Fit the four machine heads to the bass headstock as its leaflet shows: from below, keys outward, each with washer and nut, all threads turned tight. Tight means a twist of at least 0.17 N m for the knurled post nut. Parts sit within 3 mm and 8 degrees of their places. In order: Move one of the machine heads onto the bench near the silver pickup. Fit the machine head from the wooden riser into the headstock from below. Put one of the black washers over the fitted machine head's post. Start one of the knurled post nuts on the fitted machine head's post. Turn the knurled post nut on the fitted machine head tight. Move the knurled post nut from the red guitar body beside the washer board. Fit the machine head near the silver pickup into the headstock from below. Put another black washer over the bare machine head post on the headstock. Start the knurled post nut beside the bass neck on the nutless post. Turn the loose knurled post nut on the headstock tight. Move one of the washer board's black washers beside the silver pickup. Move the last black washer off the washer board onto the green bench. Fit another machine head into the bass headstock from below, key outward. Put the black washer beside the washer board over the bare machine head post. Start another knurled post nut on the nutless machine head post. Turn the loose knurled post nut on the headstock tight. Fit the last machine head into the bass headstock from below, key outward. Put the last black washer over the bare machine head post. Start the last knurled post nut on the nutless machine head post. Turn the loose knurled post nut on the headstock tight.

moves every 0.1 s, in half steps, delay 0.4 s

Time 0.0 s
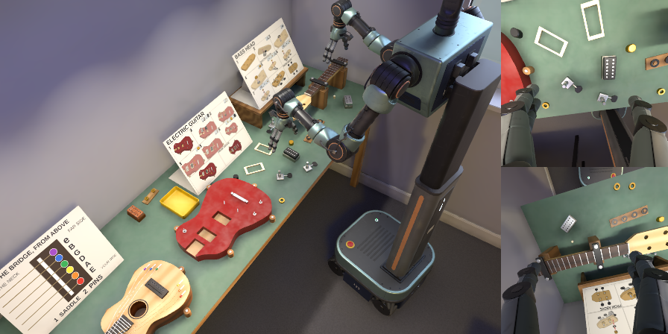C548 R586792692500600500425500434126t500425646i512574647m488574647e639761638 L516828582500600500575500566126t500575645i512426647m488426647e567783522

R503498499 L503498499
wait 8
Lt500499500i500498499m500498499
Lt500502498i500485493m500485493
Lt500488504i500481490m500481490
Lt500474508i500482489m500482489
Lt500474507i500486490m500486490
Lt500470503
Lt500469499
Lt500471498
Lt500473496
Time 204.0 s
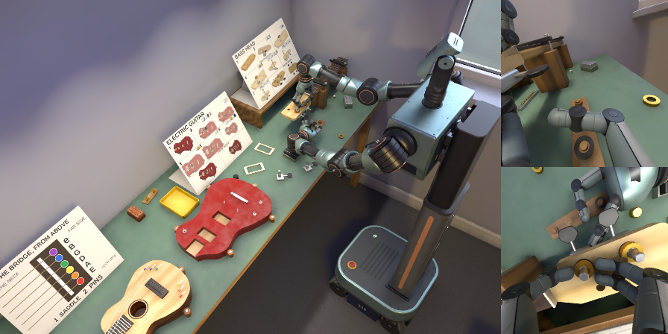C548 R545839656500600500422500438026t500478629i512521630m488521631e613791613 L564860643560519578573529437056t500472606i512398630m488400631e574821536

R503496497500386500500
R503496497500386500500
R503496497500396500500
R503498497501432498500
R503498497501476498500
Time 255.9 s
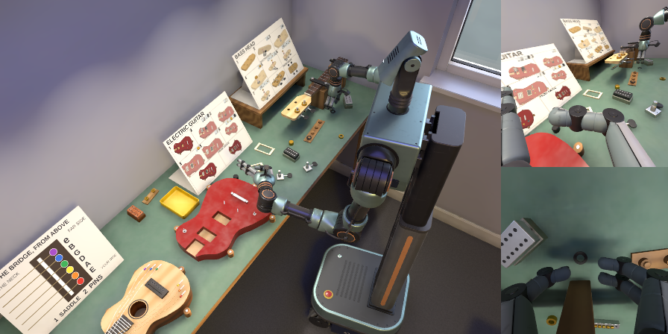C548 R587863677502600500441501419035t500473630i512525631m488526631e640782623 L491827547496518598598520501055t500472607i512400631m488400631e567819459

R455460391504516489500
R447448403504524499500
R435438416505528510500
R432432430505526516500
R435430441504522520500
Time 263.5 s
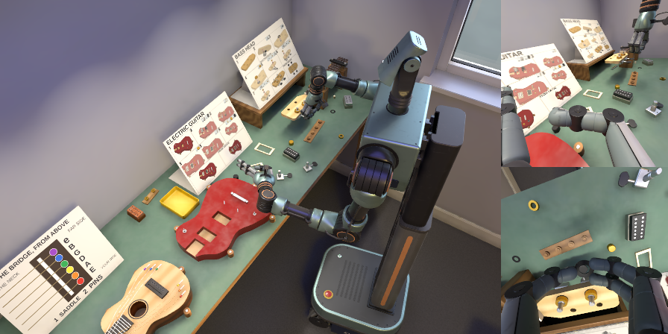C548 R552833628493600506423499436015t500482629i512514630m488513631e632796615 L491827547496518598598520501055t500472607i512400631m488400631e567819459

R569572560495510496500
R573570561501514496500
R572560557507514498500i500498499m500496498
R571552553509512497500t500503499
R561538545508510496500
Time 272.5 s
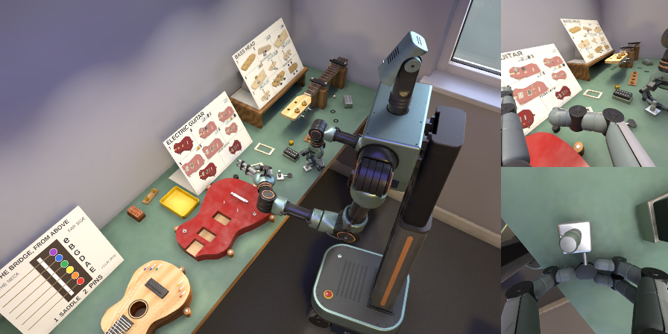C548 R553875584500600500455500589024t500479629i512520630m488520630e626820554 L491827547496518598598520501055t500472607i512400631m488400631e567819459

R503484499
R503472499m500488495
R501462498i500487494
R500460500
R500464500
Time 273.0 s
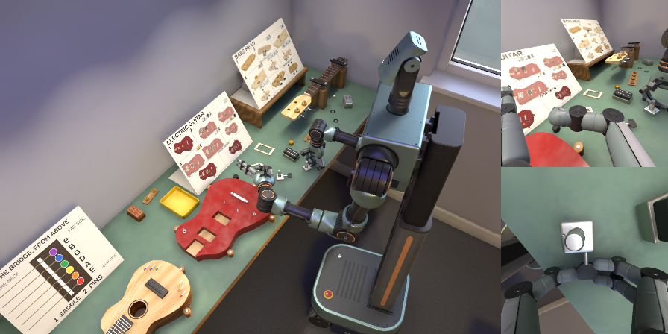C548 R553875584500600500455500589019t500482628i512519630m488518630e626820554 L491827547496518598598520501055t500472607i512400631m488400631e567819459

R497470501500498500500
R491478501500494500500
R478482503501488503500
R460482506501482504500
R440480510500472506500
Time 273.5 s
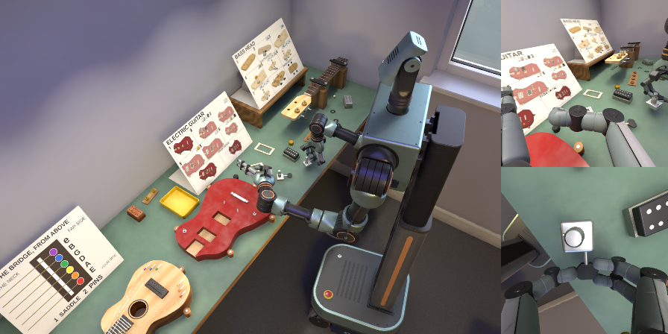C548 R553866584500600500455500589019t500482628i512519630m488518630e626820554 L491827547496518598598520501055t500472607i512400631m488400631e567819459

R418474513500458506500
R400470512500448506500
R389468510499442504500
R389466504497438501500
R387462499496432501500
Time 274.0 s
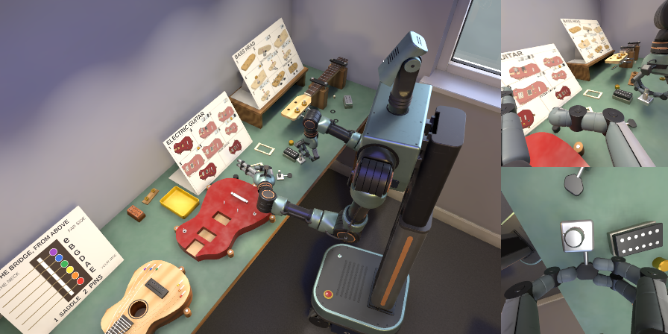C548 R542861586496600500440498580019t500482628i512519630m488518630e617820555 L491827547495518598598520501055t500472607i512400631m488400631e567819459

R391462492496428499500
R399462486495426496500
R408462479493424496500t500512494i500488494m500489495
R418460473493424496500
R421454470494422498500
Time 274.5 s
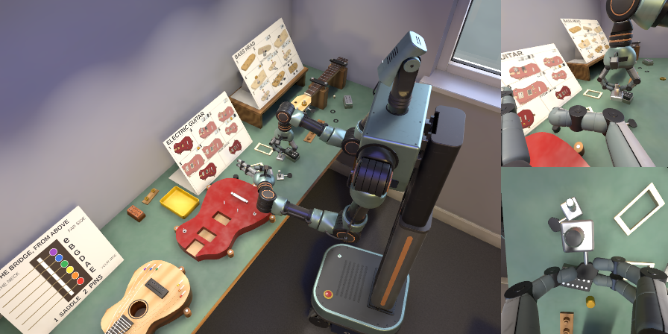C548 R512853588496600495406498535019t500482628i512519630m488518630e589815561 L491827547495518598598520501055t500472607i512400631m488400631e567819459

R426448468495418503500
R429444466496414505500
R433440468499414508500
R438440470501420511500
R446440472503428511500
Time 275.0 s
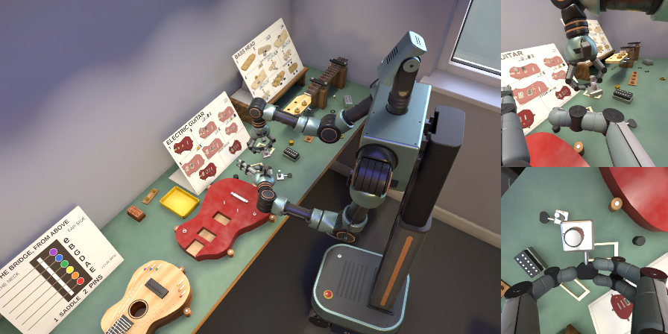C548 R489842582506599490406502466019t500482628i512519630m488518630e563798565 L491827547495518598598520501055t500472607i512400631m488400631e567819459

R453444476505438512500
R464454482505450512500
R473464487503462509500
R483474493502474507500
R491484495503486505500
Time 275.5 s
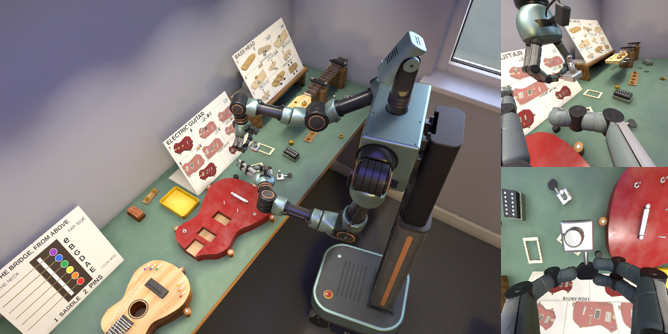C548 R472827574504600495453498412019t500482628i512519630m488518630e548779563 L491827547495517598598520501055t500472607i512400631m488400631e567820459

R499492497
hold
hold
hold
hold
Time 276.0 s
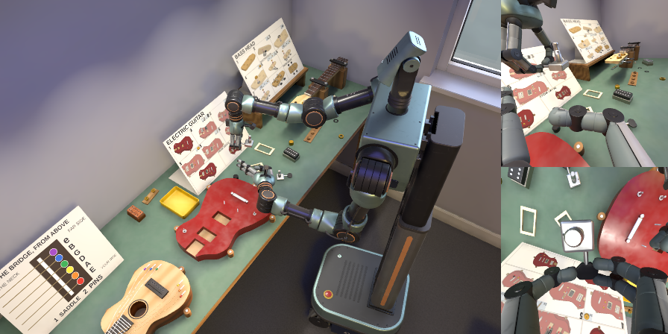C548 R465821571499600498477498403019t500482628i512519630m488518630e545772562 L491827547496518598598520501055t500472607i512400631m488400631e567820459

hold
R506498500
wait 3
B500496497
B501486488
B502471476
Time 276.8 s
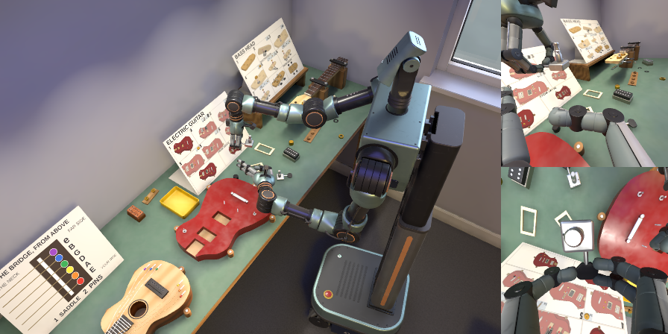C548 R466821571499600498477498403019t500482628i512519630m488518630e545773561 L491827547496518598598520501055t500472607i512400631m488400631e567820459

B502456464
Rt500511495i500488493 B502446456
R510498514 B502442453
B502442453
B501448457
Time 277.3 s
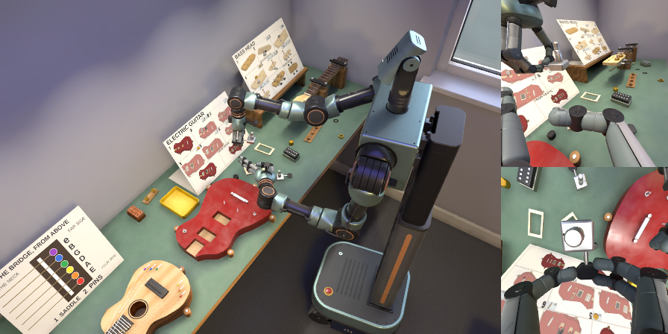C548 R469820580499600499474499403019t500482628i512519630m488518630e549773569 L494827554499517599598520498055t500472607i512400631m488400631e568819466

B501458465
B501474477
B501488488
hold
hold
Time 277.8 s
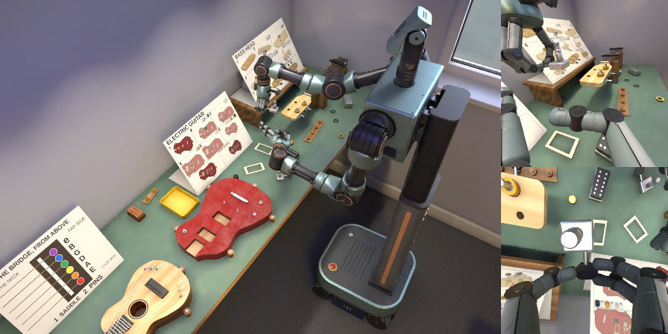C548 R498821633498600498458498409020t500481629i512518629m488518629e574773606 L518827603515518597596520481055t500472607i512400631m488400631e575820501

hold
hold
hold
hold
hold
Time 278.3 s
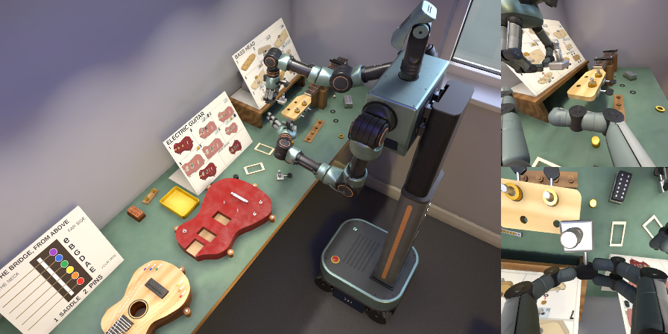C548 R506821642498600499454498411020t500481629i512518629m488517629e580773614 L524827612519517597595520477055t500472607i512400631m488400631e577820509

hold
Rt500512493i500489494m500491496
hold
R504502499 L502502501
R504514499e499512504 L502514501e497516501
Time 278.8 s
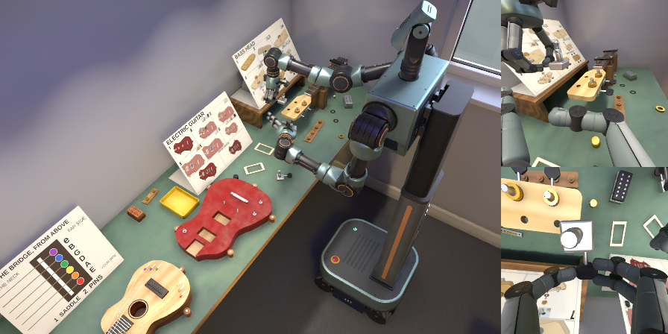C548 R506821643498600499454498411020t500481629i512518629m488517629e581773614 L524827613519518596595520477055t500472607i512400631m488400631e577820509

R504530499e499528504 L503530499e497534501
R503538499e499538504 L503540499e497544501
R502532501e499532504 L502532501e497538501
R503520499e499520504 L502520501e497524503
hold
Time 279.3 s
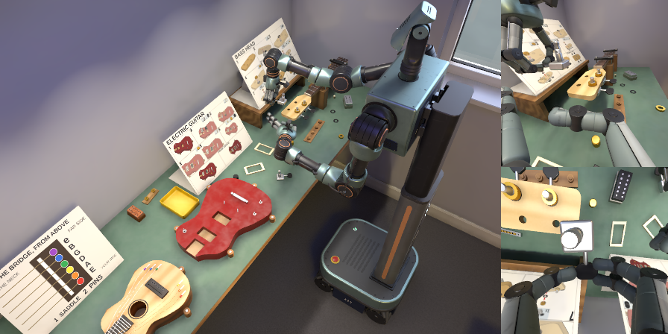C548 R506822643498600499454498411019t500481629i512518629m488518629e581774614 L524828613519517597595521477055t500472607i512400631m488400631e577820509

hold
hold
hold
hold
R501500496499500497500 L504514506498506499500
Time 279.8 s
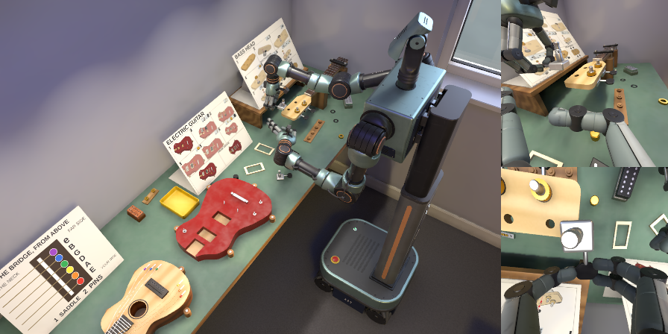C548 R506829643498600499454498411019t500481629i512518629m488518629e581782614 L524836613519517597595520477055t500472607i512400631m488400631e577828509

R502500494497500495500 L509530511496512499500
L513546519497520497500
L517556525497528495500
R503498499 L522558524498532493500
L525552519498532493500
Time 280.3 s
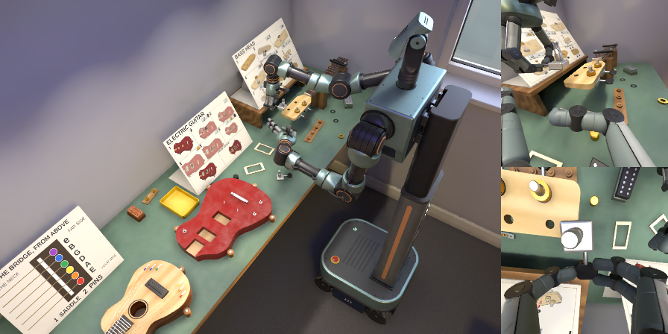C548 R506830643499600498454498411019t500481629i512518629m488518629e580781614 L525837613521518596595520475055t500472607i512400631m488400631e576828510

L527540513501530492500
L529532507505528491500
L530524504508528490500
L530516499508528490500
L524506497508522490500
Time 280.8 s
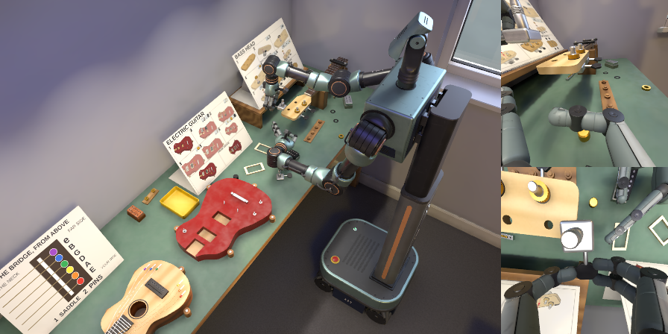C548 R506830642500600498454498411019t500481629i512518629m488518629e580779615 L530851619545518588587515453055t500472607i512400631m488400631e565825518

L516500495505514491500
L509498497
L505498497500502500500
hold
hold
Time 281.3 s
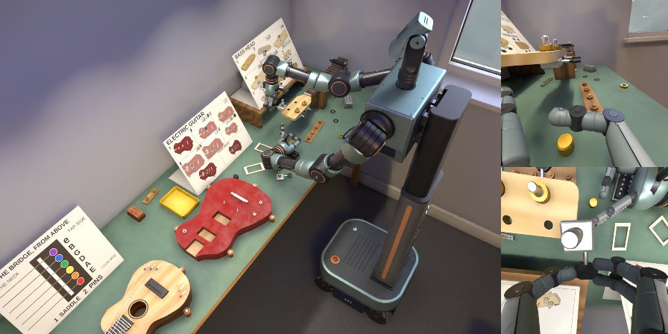C548 R506830642500600498454498411019t500481629i512518629m488518629e580779615 L537857619566507575574511434055t500472607i512400631m488400631e553818528

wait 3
L503496499
R504498501
R502504513503500503500 L503496499
R501510530508500507500 L503494499502500501500
R499516548512500508500
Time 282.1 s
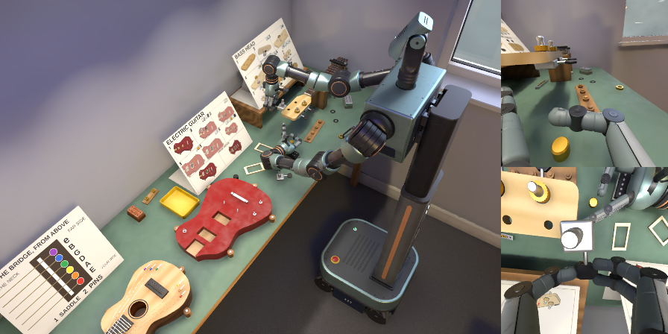C548 R506830642500600498454498411019t500481629i512518629m488518629e580779615 L538857619568505573572510432055t500472607i512400631m488400631e551816529

R499520561513500511500
R500526559513500511500
R502534545512500508500t500513493i500489495
R502546526509498505500
R503558509
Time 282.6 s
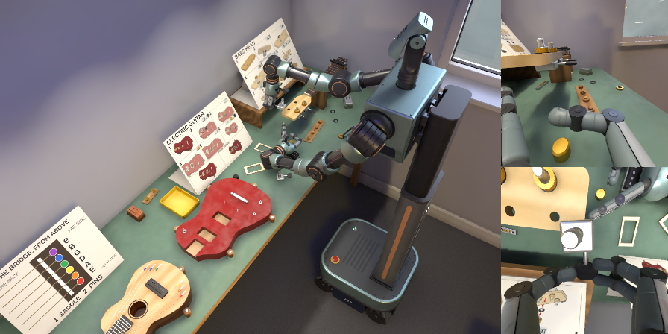C548 R505832648497600503454501411019t500481629i512518629m488518629e581780616 L538856619568505573572511432055t500472607i512400631m488400631e551817529

R504562501501500503500 L501498498
R504556499503500503500
R507546498503500503500
R508530494
R513520492
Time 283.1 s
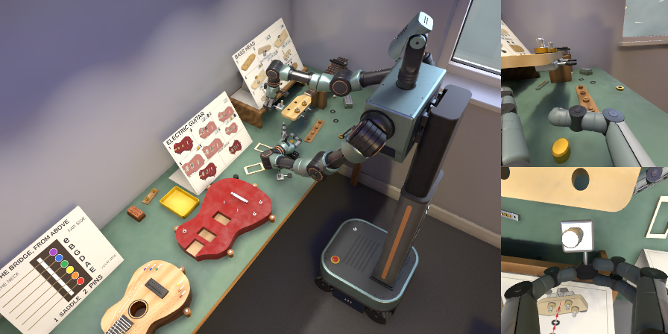C548 R504844659491599511455506411019t500482629i512518630m488518629e583782620 L538856619568505573572511432055t500472607i512400631m488400631e551817529

R516514488496500499500
R525510483492500493500
R530504478489500488500
R531504476488500486500
R528504478489500488500
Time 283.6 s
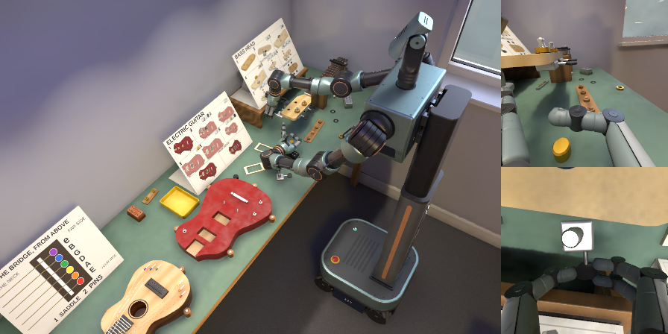C548 R505855659489599512455506411019t500482629i512518630m488518629e584785619 L538857619568505573572511432055t500472607i512400631m488400631e551816529

R524500485492500491500
R518496489496500494500
R510486495497500495500
R508482496499500496500
R505476497499500496500
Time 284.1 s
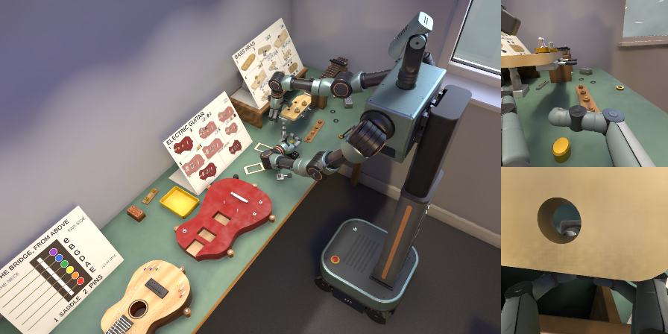C548 R511858654498600504455502411019t500482629i512518630m488518629e584785619 L538857619568505573572511432055t500472607i512400631m488400631e551816529

R506476496499500496500
R505476497499502497500
R507484498498504499500
R508488502500506500500
R508490502500508500500
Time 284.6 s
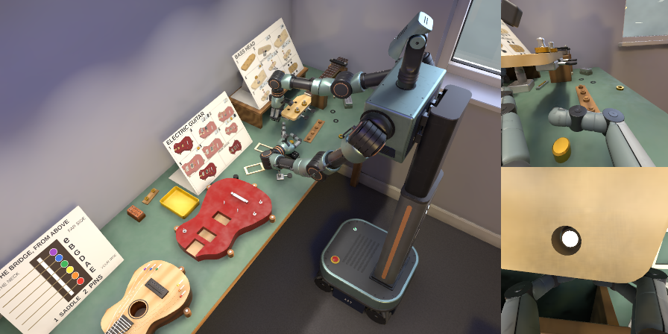C548 R513856652503600501455502411019t500482629i512518630m488518629e584785620 L538857619568505573572511432055t500472607i512400631m488400631e551816529

R506492502500510500500
R506492502500510500500
R506490502500510500500
R506490502500510500500
R506492502500510500500
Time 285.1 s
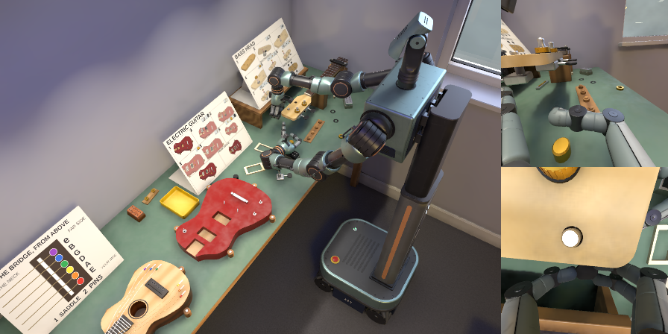C548 R514852653504600500451502413020t500482629i512518630m488518629e584784620 L538857619568505573572511432055t500472607i512400631m488400631e551816529

R506490502500510500500
R506490500
R504488499500504500500
R504488499
R503486499
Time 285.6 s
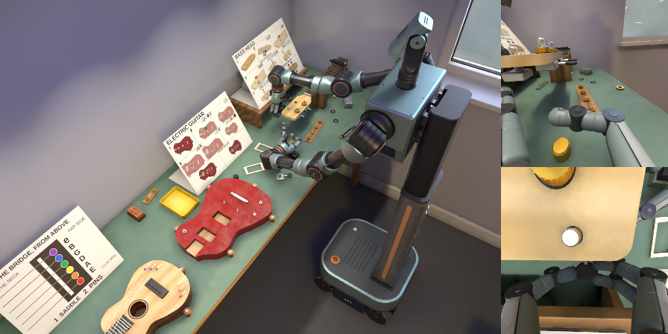C548 R514851654504600500443502418020t500482629i512518630m488518629e584784620 L538857619568505573572511432055t500472607i512400631m488400631e551816529

hold
hold
hold
hold
hold
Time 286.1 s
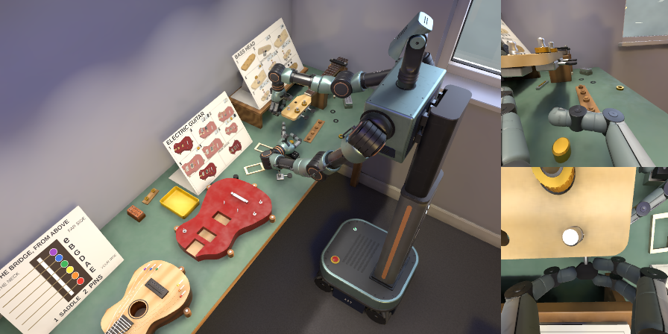C548 R515848654504600499440502420020t500482629i512518630m488518629e584785620 L538857619568505573572511432055t500472607i512400631m488400631e551816529

hold
hold
L504498501
hold
L503496499
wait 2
L509498511
L517500526
L522498537
